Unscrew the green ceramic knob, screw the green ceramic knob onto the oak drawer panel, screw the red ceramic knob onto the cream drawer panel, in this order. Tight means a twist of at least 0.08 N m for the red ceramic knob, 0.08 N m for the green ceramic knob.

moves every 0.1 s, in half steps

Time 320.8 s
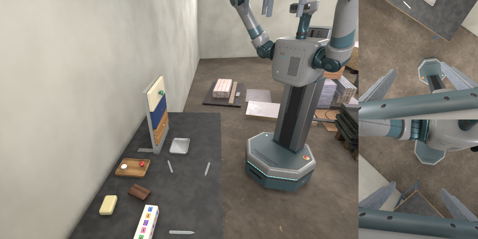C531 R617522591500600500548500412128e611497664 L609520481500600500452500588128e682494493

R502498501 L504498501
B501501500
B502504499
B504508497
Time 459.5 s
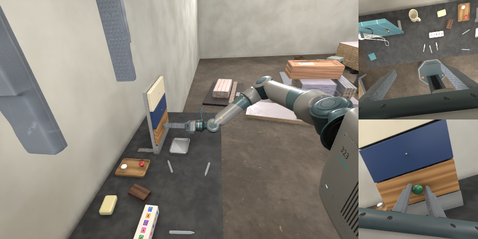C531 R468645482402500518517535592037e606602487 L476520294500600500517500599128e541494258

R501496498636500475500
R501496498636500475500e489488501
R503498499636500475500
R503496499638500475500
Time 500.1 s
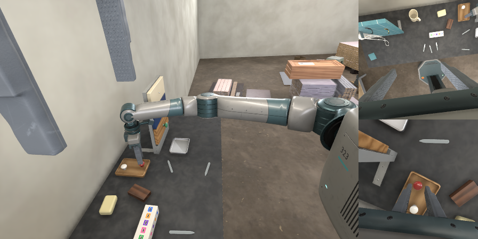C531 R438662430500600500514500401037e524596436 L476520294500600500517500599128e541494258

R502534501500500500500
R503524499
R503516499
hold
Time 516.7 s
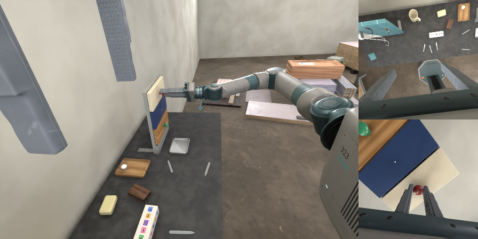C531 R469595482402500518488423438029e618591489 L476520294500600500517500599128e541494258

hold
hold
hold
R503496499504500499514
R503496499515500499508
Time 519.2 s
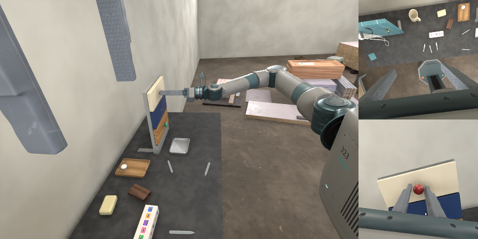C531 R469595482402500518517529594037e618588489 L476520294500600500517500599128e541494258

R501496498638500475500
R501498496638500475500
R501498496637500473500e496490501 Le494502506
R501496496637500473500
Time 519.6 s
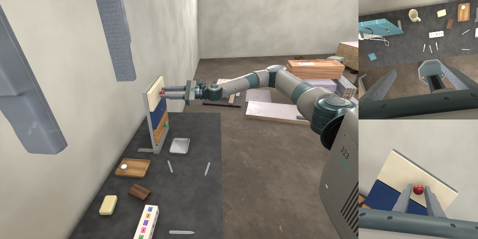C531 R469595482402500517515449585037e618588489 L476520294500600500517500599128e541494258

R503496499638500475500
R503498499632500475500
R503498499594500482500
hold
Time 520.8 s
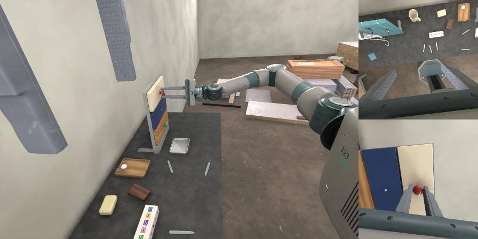C531 R469595482402500518504403523029e618587489 L476520294500600500517500599128e541494258

R503498497379500522500
R501498496366500524500
R501498496364500525500
R501498496361500527500
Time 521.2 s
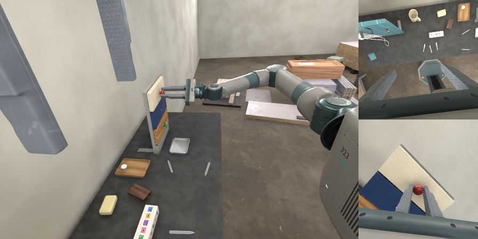C531 R469595482402500518515449584029e618588489 L476520294500600500517500599128e541494258

R501498496361500527500
R501498496362500525500
R501498496362500525500e495500503
R501498496362500525500
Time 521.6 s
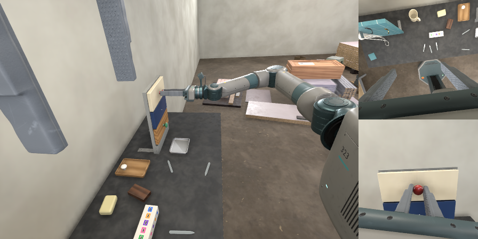C531 R469595482402500518517519597029e618589489 L476520294500600500517500599128e541494258

R501498496362500525500
R502498494362500525500
R502498494361500527500
R502498494361500527500
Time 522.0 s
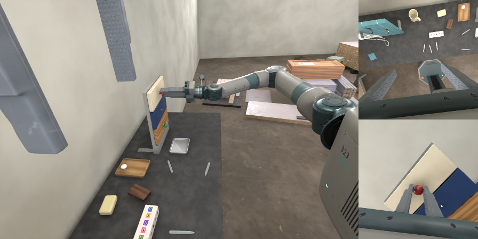C531 R469595482402499518507590543029e618589489 L476520294500600500517500599128e542494258

R502498494362500525500
R502498494362498525500
R502498494362498525500
R502496494362498525500e497500501
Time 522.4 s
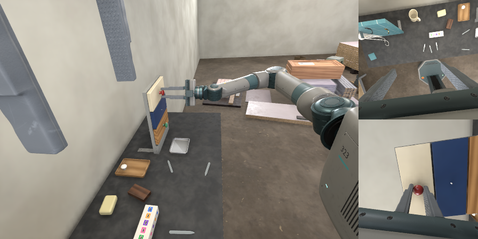C531 R469595482402499518492593463029e618590489 L476520294500600500517500599128e542494258

R502496494362498525500 Le493506508
R502496494362498525500
R502496494362498525500e495502503
R502496494359498526500
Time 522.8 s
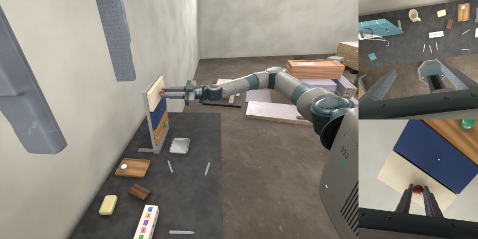C531 R469595482402500519482535408029e618590489 L476520294500600500517500599128e541494258

R502496494361498527500
R501496496361498527500
R501496496362498525500
R501496496368498525500
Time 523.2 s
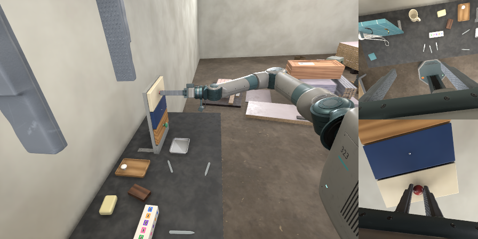C531 R469595482402500518483454413029e618591489 L476520294500600500517500599128e541494258

R501496496406500518500
hold
hold
hold
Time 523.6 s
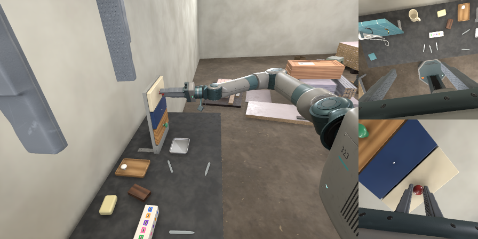C531 R469595482402501518488422439029e618591489 L476520294500600500517500599128e541494258

hold
hold
R503496497504500499515
R503496497515500499508
R503496499551500491500
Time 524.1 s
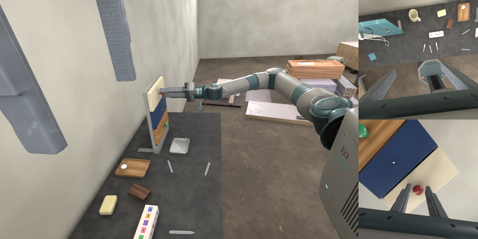C531 R469595482402500518488423437037e618591489 L476520294500600500517500599128e541494258

R503498499592500483500
R501498498621500476500
R501498498634500476500e496492501 Le494502506
R501496498636500475500
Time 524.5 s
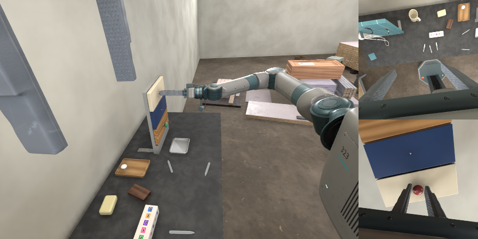C531 R469595482402500518482475405037e618591489 L476520294500600500517500599128e541494258

R503494499638500475500
R503496497639500473500
R503498497639500473500
R503496499638500475500
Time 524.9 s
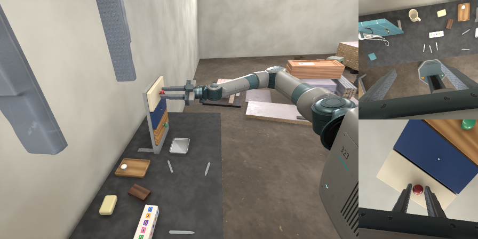C531 R469595482402500518485555418037e618590489 L476520294500600500517500599128e541494258

R503498499638500475500
R501496498638500475500
R501496496636500475500
R501496496636500475500
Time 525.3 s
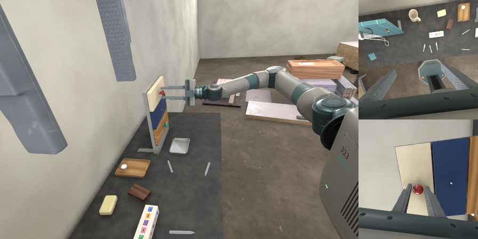C531 R469595482402500518497599484037e618589489 L476520294500600500517500599128e541494258

R501496496638500475500
R503496497638500475500
R503498499638500475500
R503496499638500475500
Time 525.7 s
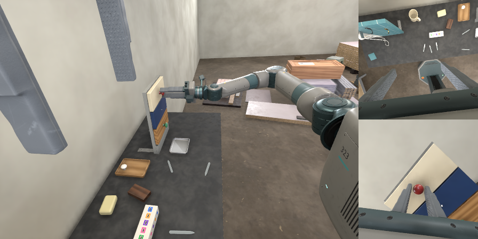C531 R469595482402500518511579560037e618589489 L476520294500600500517500599128e541494258

R501496498638500475500e496490501 Le494502506
R501496496638500475500
R501496496639500473500
R501498496639500473500
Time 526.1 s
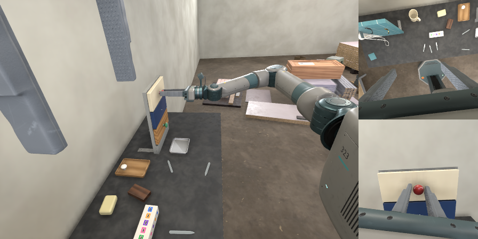C531 R469595482402500518518509598037e618588489 L476520294500600500517500599128e541494258

R503496497639500473500
R503498497638500475500
R503496499638500475500
R501498498638500475500
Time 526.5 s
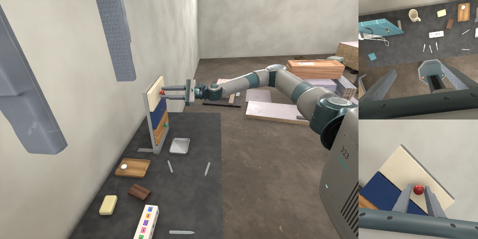C531 R469595482402500518514440579037e618587489 L476520294500600500517500599128e542494258

R501496498630500475500
R501496496592500481500
R503498497549500491500
hold
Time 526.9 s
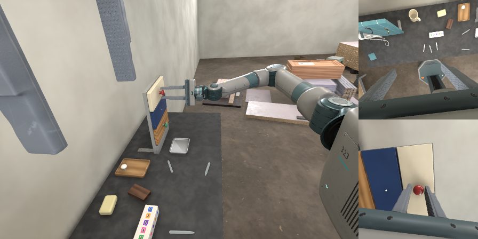C531 R469595482402500518504402522037e618587489 L476520294500600500517500599128e542494258

R503496499504500499494
hold
R501496498500500500494
hold
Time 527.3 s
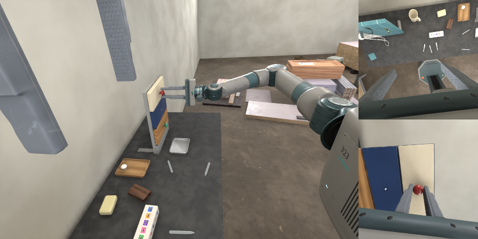C531 R469595482402500518503402520029e618587489 L476520294500600500517500599128e542494258

R501498496493500502500
R501498496455500509500
R501498496411500515494
R501498496379500522500
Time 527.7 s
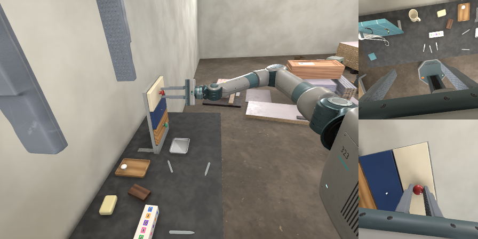C531 R469595482402500518507409541029e618587489 L476520294500600500517500599128e541494258

R501498496366500524500
R501498496364500525500
R501498496362500525500e495500503
R501498496361498527500
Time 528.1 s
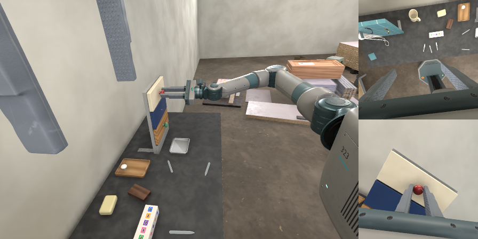C531 R469595482402500518517467593029e618588489 L476520294500600500517500599128e541494258

R501498496361498527500
R501498496362500525500
R501498496362500525500
R501498496362500525500
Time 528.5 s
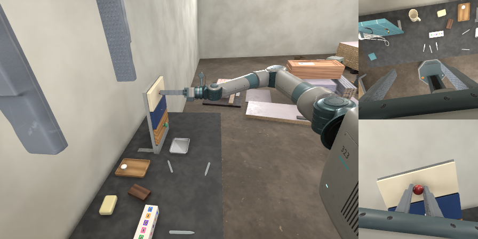C531 R469595482402500518516548586029e618588489 L476520294500600500517500599128e542494258

R501498496362500525500
R501498496362498525500
R502498494361500527500
R502498494361500527500e496498501 Le494504504
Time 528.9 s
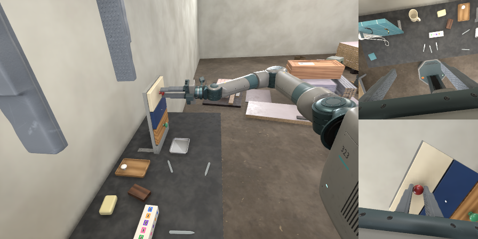C531 R469595482402499518504597524029e618589489 L476520294500600500517500599128e542494258

R502498494362500525500
R500498494362498525500
R502496494362498525500
R501496496361498527500
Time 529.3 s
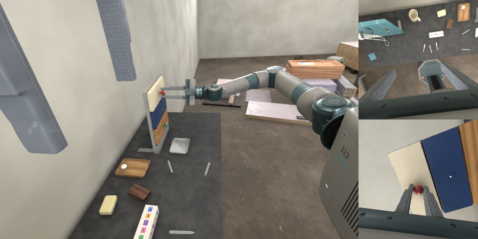C531 R469595482402500519489583445029e618589489 L476520294500600500517500599128e541494258

R501496496361498527500
R501496496361498527500
R501496496362500525500
R501496496362498525500
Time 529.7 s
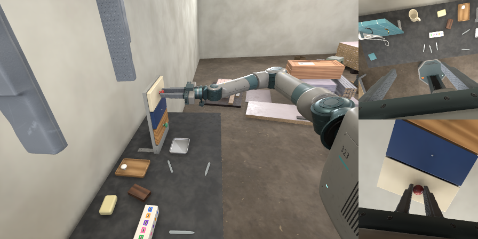C531 R469595482402500519482525405029e618590489 L476520294500600500517500599128e541494258

R501496496362498525500
R501496496361500527500
R501496496368500525500e495502503
R501496496406500518500
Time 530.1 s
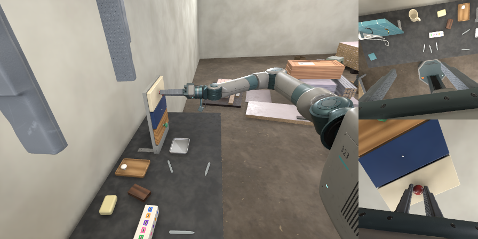C531 R469595482402501518485437424029e618591489 L476520294500600500517500599128e541494258

hold
hold
hold
hold
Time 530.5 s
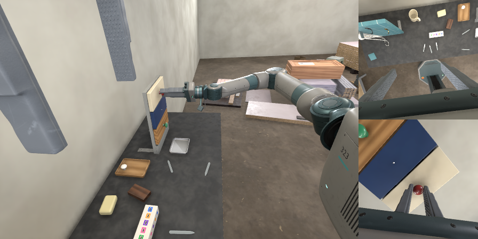C531 R469595482402501518488422439029e618591489 L476520294500600500517500599128e541494258

hold
R501496496504500499515
R501496496515500499508
R501496496551500491500
R503498499592500483500
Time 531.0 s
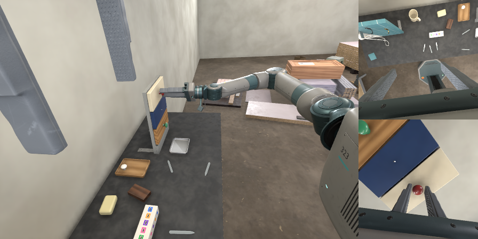C531 R469595482402500518487428431037e618591489 L476520294500600500517500599128e541494258

R503498499621500478500
R503498499634500476500
R501496498636500475500
R501496498639500473500
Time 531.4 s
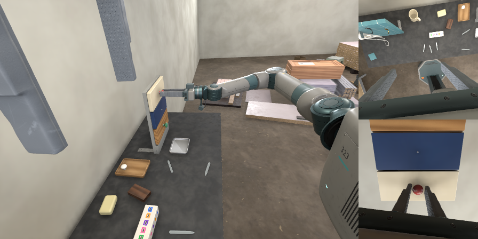C531 R469595482402500518482495402037e618591489 L476520294500600500517500599128e541494258

R501498498639500473500
R503496497638500475500
R503498497638500475500
R503496497638500475500
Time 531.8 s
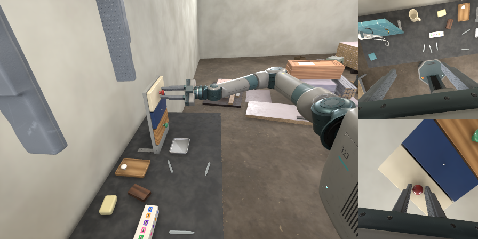C531 R469595482402500518486563424037e618590489 L476520294500600500517500599128e541494258

R501496498638500475500e496490501 Le494502504
R501496498636500475500
R501494498638500475500
R503498497638500475500
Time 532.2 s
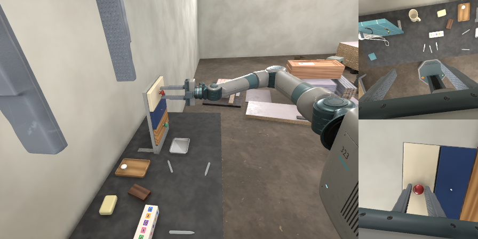C531 R469595482402500518500600504037e618589489 L476520294500600500517500599128e541494258

R503498497638500475500
R503498497638500475500
R501496496638500475500
R501496496638500475500
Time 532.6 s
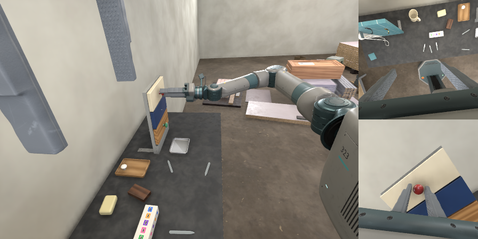C531 R469595482402500517513565575037e618588489 L476520294500600500517500599128e541494258

R501496496638500475500
R503496499638500475500
R503496499638500475500
R503498499638500475500
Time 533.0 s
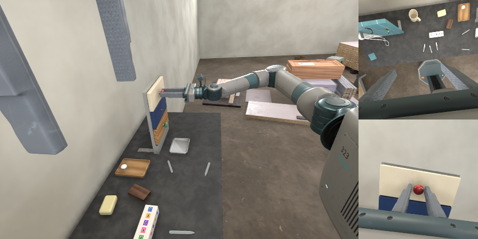C531 R469595482402500517517488598037e618588489 L476520294500600500517500599128e541494258

R501496496638500475500
R501498496636500475500
R501498496637500473500
R503496499630500475500e496490501 Le494502506
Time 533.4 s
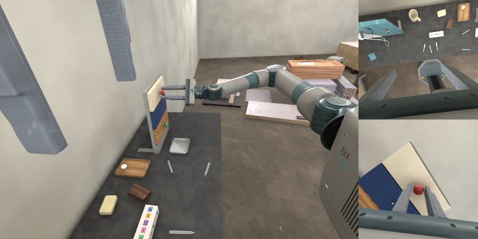C531 R469595482402500517511425565037e618588489 L476520294500600500517500599128e541494258

R503496499594500482500
hold
R501498496518500497500
R501498496504500499494
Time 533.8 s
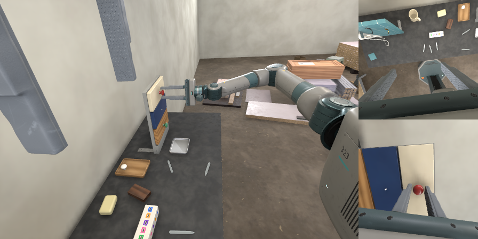C531 R469595482402501518503402520037e618587489 L476520294500600500517500599128e541494258

hold
R503496499500500500494
hold
R503498497493500502500
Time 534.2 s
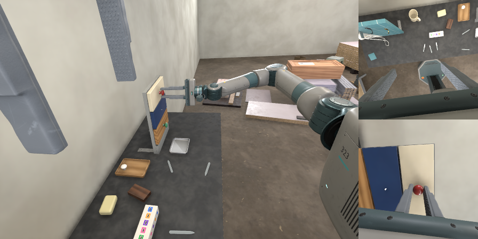C531 R469595482402501518503402520029e618587489 L476520294500600500517500599128e541494258

R503498497455500509500
R501498496410500517494
R501498496379500522500
R501498496366500524500
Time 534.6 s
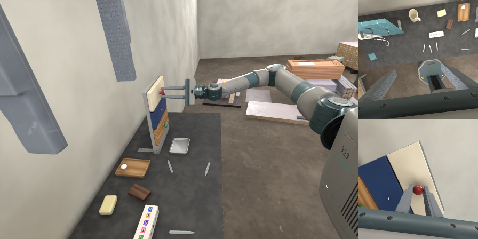C531 R469595482402500517510419557029e618587489 L476520294500600500517500599128e541494258

R501498496362500525500
R501498496362500525500
R501498496362500525500
R501498496362500525500
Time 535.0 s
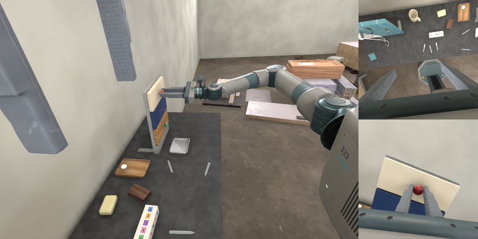C531 R469595482402500518518487598029e618588489 L476520294500600500517500599128e541494258

R501498496361500527500
R501498496361500527500
R501498496362500525500e495500503
R502498494362500525500
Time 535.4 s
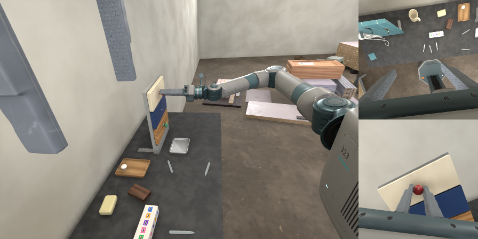C531 R469595482402499518514557581029e618589489 L476520294500600500517500599128e541494258

R502498494362500525500
R502498494362500525500
R502498494362500525500
R502498494362500525500
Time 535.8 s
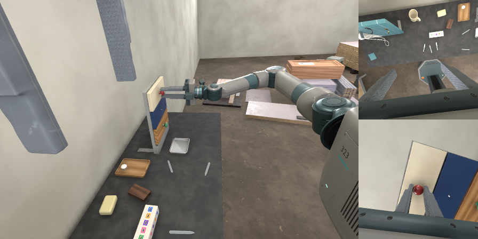C531 R469595482402499518500600503029e618589489 L476520294500600500517500599128e542494258

R502498494362500525500
R502496494361498527500
R502496494361498527500e496500501
R502496494361498527500 Le493506508
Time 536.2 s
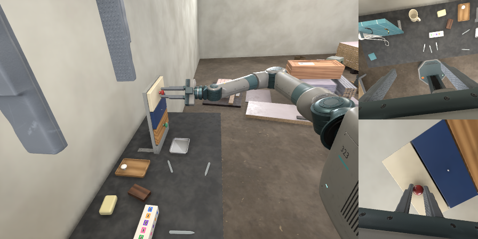C531 R469595482402499519486570430029e618590489 L476520294500600500517500599128e542493258

R502496494362498525500
R502496494362498525500
R502496494362498525500e495500503
R501496496361500527500
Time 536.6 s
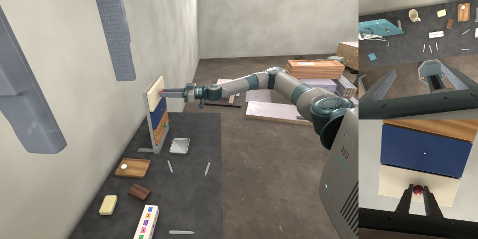C531 R469595482402500519481494402029e618591489 L476520294500600500517500599128e541494258

R501496496361500527500
R501496496368500525500
R501496496406498518500
hold
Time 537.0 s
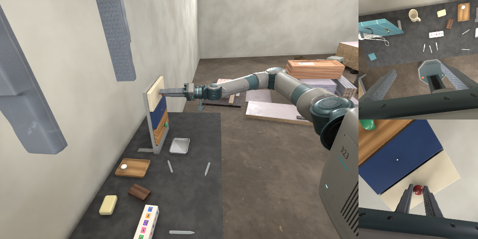C531 R469595482402501518487427433029e618591489 L476520294500600500517500599128e541494258

hold
hold
hold
R503496497500500500500
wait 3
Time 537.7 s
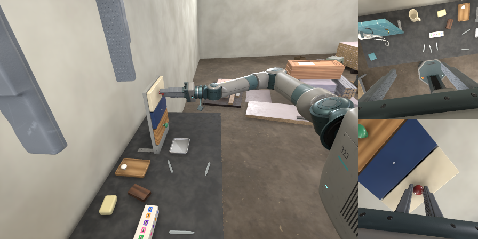C531 R469595482402501518488422439029e618591489 L476520294500600500517500599128e541494258

R503496497504500499514
R501496496515500499508
R503496499551500491500
R501498498592500483500
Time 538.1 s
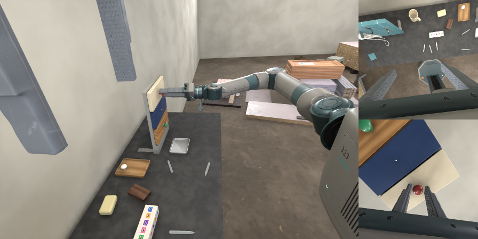C531 R469595482402500518486433427037e618591489 L476520294500600500517500599128e541494258

R501498498621500478500
R501496498634500476500
R503496499638500475500
R503498497639500473500
